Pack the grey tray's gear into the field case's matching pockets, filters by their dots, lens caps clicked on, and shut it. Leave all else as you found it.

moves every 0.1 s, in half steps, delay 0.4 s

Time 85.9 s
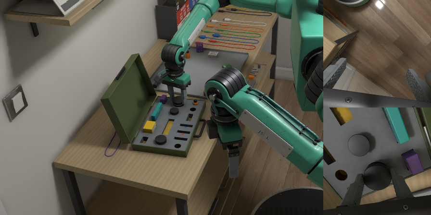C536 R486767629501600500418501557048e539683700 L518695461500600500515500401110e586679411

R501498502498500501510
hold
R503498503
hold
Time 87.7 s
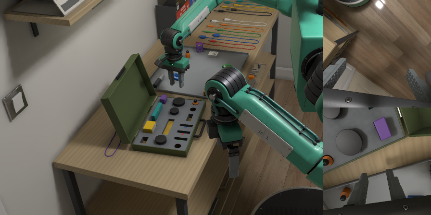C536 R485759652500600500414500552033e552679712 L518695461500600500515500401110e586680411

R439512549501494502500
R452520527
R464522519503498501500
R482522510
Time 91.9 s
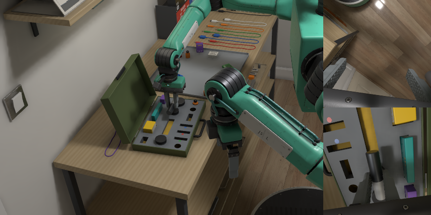C536 R479760609501600499405501532021e529681688 L518695461500600500515500401110e586680411

R500516487
R501514497
R502510499
hold
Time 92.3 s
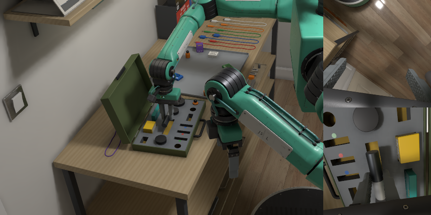C536 R475762594500600500405501530021e522683673 L518695461500600500515500401110e586680411

hold
hold
hold
hold
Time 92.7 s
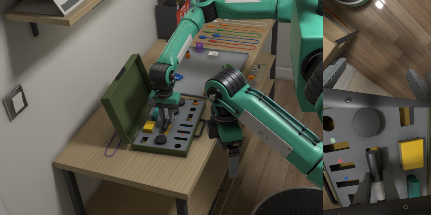C536 R475765593500600500405500530021e521685671 L518695461500600500515500401110e586680411

R501498504
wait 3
R504504501498500501500
R506510498
R504514499
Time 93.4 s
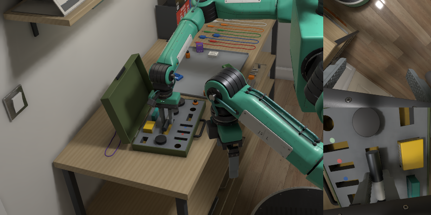C536 R475765594500600500405500530021e521685671 L518695461500600500515500401110e586680411

R502510499
R503508501501500502500
R503504501
R503504501
hold
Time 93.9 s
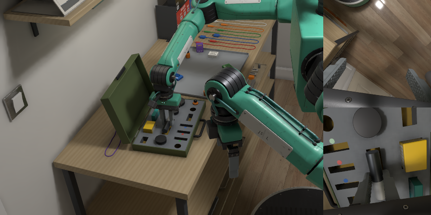C536 R475767593500600499405500530021e521687671 L518695461500600500515500401110e586680411

hold
hold
R503498503500500500510
R503498503500500500509
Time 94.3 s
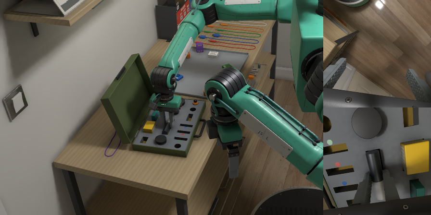C536 R475768593499600499405500530021e521687671 L518695461500600500515500401110e586680411

hold
hold
hold
hold
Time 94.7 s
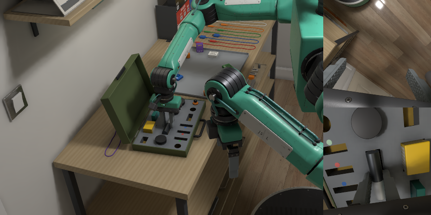C536 R475769593499600499405500530031e521688671 L518695461500600500515500401110e586680411

R506472513
R513448531502500499526
R527448571506500498500
R542470608511500496500
R549486629515502495500e542468583
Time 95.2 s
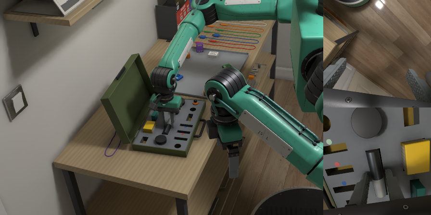C536 R475768593500600499405500530030e521688671 L518695461500600500515500401110e586680411

R551494633519502493500
R551498633521502493500
R551498633523502492500
R551500635525502491500
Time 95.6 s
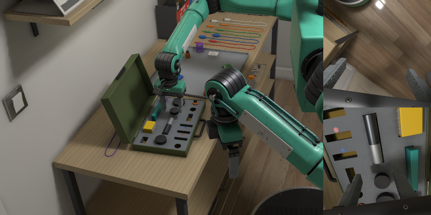C536 R482760610501600505405500530056e526681682 L518695461500600500515500401110e586680411

R551500635525502491500
R551500635526502491500e553482556
R551500635526502491500e551480548
R551498635526502491500
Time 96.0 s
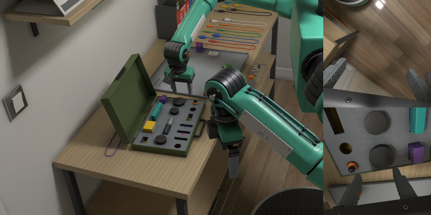C536 R492759637506598519405500532056e537676698 L518695461500600500515500401110e586680411

R551500635526502491500
R551500635526502491500
R551500635526500491500
R551500633525500491500e559494536
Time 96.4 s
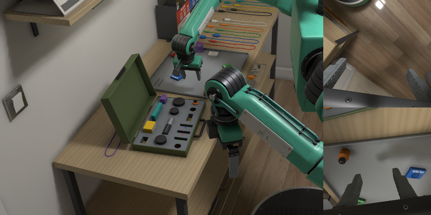C536 R503760664513592536406500533056e549673710 L518695461500600500515500401110e586680411

R550500631523502492500e561494534
R548498632521502495500
R549500629519500493500e582520539
R544504614515500495500
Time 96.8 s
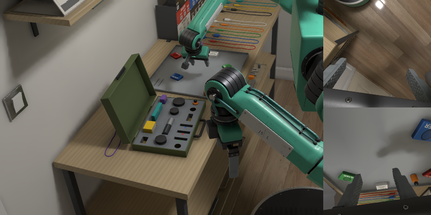C536 R514760692519584552406500534056e562672719 L518695461500600500515500401110e586680411

R537510595511500496500
R526516567508500499500e536520513
R518522545506500498500e522526509
R509524525
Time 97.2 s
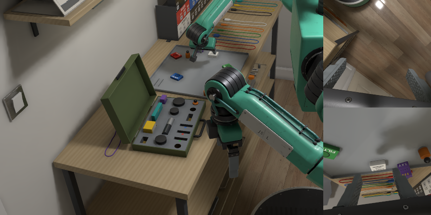C536 R524760718523575562406500535056e578672727 L518695461500600500515500401110e586680411

R504520511
R503516501501500502500
R502510499
R502504499
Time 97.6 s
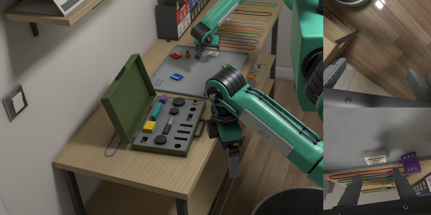C536 R530764731525571566407500535056e587677730 L518695461500600500515500401110e586680411

hold
hold
hold
hold
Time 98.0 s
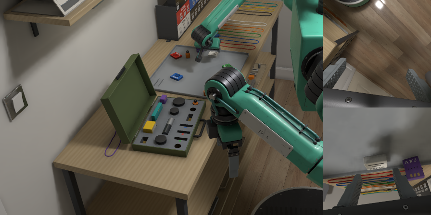C536 R530767732525571566407500536056e587678730 L518695461500600500515500401110e586679411

R501498497
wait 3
R501516502500504500500
R501532502501506502500
R500536500501506502500
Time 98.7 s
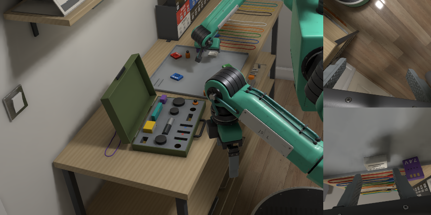C536 R530767731525571566406500535056e586678730 L518695461500600500515500401110e586679411

R500526500
R502512499500500500500
hold
hold
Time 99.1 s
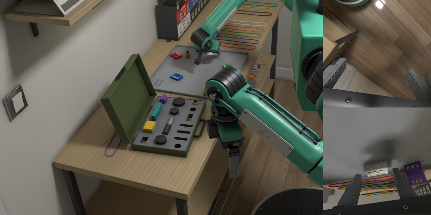C536 R529772732526571565408499538056e584680730 L518695461500600500515500401110e586679411

R503500501500500500460
R503500501500500500460
R502498499500500500460
R500498500500500500490
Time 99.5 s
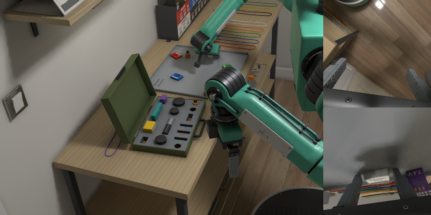C536 R529774731527571565408499539056e583681729 L519695461500600500515500401110e586679411

R500498500500500500490
R502500499500500500490
hold
hold
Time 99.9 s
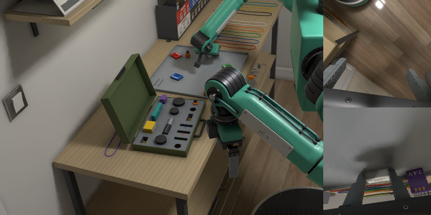C536 R529774731527571565408499539043e583681729 L518695461500600500515500401110e586679411

R503498501
hold
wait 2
R501468496
R497438484497504503500
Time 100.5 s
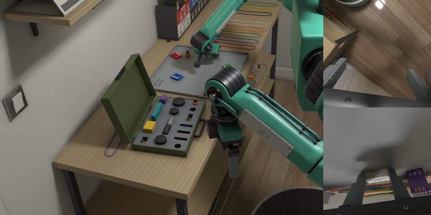C536 R529774732527571565408500539043e582681729 L518695461500600500515500401110e586679411

R490420453491510505500
R482422419484518508500
R476438394476526510500e473478490
R472458385469532515500e469482490
R471474381467538520500
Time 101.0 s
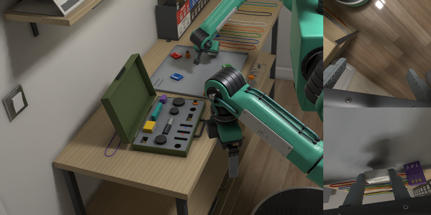C536 R529768730527572564408499539043e585679730 L518695461500600500515500401110e586679411

R474484382466540525500
R477492385466542529500
R476494388467542533500
R477500392469544534500e502506499
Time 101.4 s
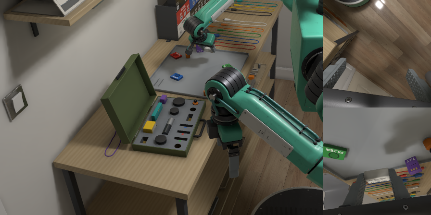C536 R524755710529583548416499554043e582675729 L518695461500600500515500401110e586679411

R476500394471544538500e502504499
R476500394474544541500
R476500394477544542500
R478500393481542543500
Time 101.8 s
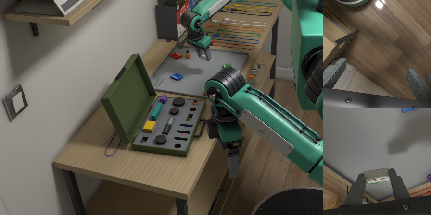C536 R518753687521596519435499576043e580676728 L518695461500600500515500401110e586679411

R478500395484542544500
R476500394488542544500e450520477 Le498498501
R475502392492542545500e424526465
R474502390496540544500e401538446
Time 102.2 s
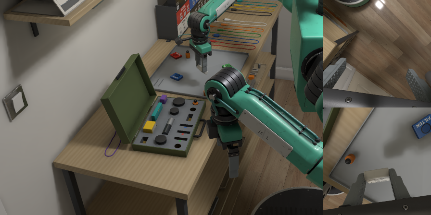C536 R512753665495600500463499593043e580678728 L518695461500600500515500401110e586680411

R476500390498538543500e387552425
R475498386499536540500e373556398
R475498386502532537500e372556377
R478502400504526530500e393554376
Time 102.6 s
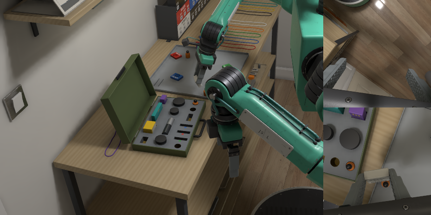C536 R506753643464593499492499600043e570682724 L519695461500600500515500401110e586680411

R482506417503520522500e422544392
R488514443503514514500e450536418
R493520462501508510500e464512440
R498522482502504506500e476496462
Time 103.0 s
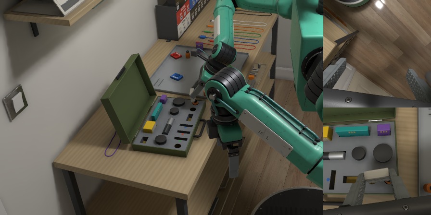C536 R500753620440579511518500598043e544693704 L518695461500600500515500401110e586680411

R499518492e485490480
R502514499e495498491
R503510501e499502496
hold
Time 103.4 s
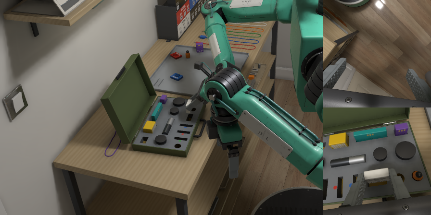C536 R496756606433571521529500596043e531700686 L518695461500600500515500401110e586680411

hold
hold
hold
hold
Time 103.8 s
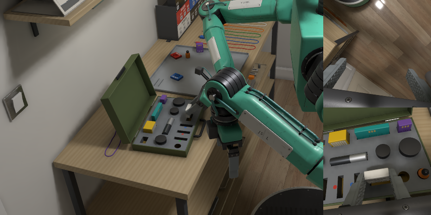C536 R496760605433571521530500595043e529699683 L518695461500600500515500401110e586680411

R504498505
hold
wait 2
R502506499498500501500
R502514499
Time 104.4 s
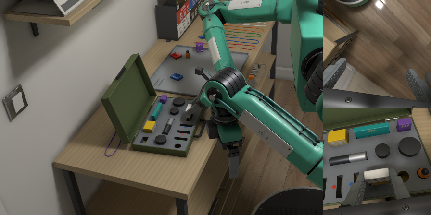C536 R496760605433571521530500595043e529699684 L518695461500600500515500401110e586680411

R503516501499500503500
R501514502
R501516502
R503518501
R503518501
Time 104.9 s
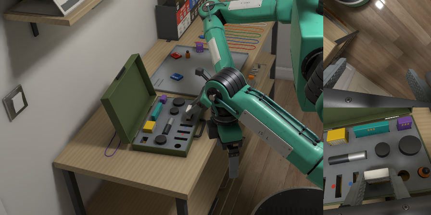C536 R496761605433571521530500595043e530700684 L518695461500600500515500401110e586680411

R503514501
hold
R503500501
hold
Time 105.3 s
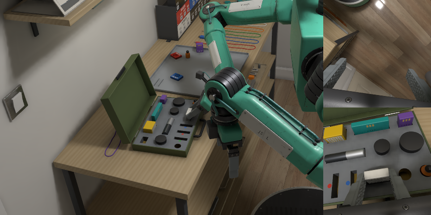C536 R496765605432570521530501595043e530702683 L518695461500600500515500401110e586680411

hold
R501498502500500500510
hold
hold
R503498501
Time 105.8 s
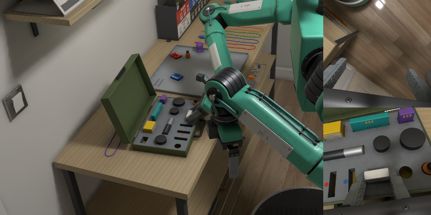C536 R496767605432570521530501595043e531704683 L518695461500600500515500401110e586680411

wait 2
R502466506e497478503
R501438516499502498481e500460517
R502442561497506492500e525452559
R504466609495512487500e558456600
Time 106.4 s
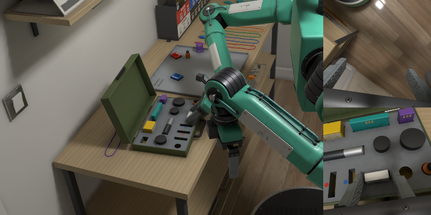C536 R496767605432570521530501595053e530704683 L518695461500600500515500401110e586680411

R503484637494516483500e581458616
R503494641492520482500e591462610
R502498639490522478500
R503498637490524476500
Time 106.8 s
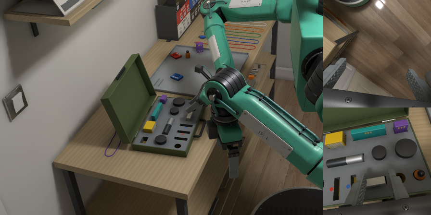C536 R496758610434572522532501595033e532697689 L518695461500600500515500401110e586680411

R503498637487524475500e600472573
R503500637487524475500e596470564
R503500637485526476500e590476551
R503500635483526476500e582480541
